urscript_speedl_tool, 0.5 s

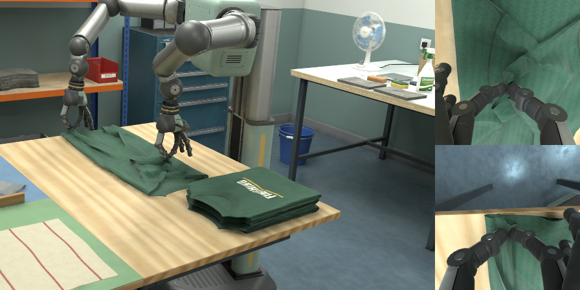R -525 692 2166, -10 99 -7, 77 13 62, 0, tips 0 -9 145, 23 77 145, 0 8 146, -23 78 145. L -119 665 1843, 0 100 -1, -77 0 -64, 0, tips 0 9 145, 23 -78 145, 0 -8 146, -23 -78 145. Base. Camera 733, 2 32 95, 100 -8 0

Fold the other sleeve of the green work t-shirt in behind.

speedl(in_tool([-0.003, 0.015, 0.013, -0.02, 0.00, 0.00]), a=5) # right
rq_move(255) # right
set_thumb([0.000, 0.000, 0.000]) # right
set_index([0.000, 0.000, 0.000]) # right
set_middle([0.000, 0.000, 0.000]) # right
set_ring([0.000, 0.000, 0.000]) # right
speedl(in_tool([0.001, -0.018, 0.049, -0.07, 0.00, 0.00]), a=5) # left
rq_move(255) # left
set_thumb([0.000, 0.000, 0.000]) # left
set_index([0.000, 0.000, 0.000]) # left
set_middle([0.000, 0.000, 0.000]) # left
set_ring([0.000, 0.000, 0.000]) # left
set_base([0.000, 0.000, 0.000])
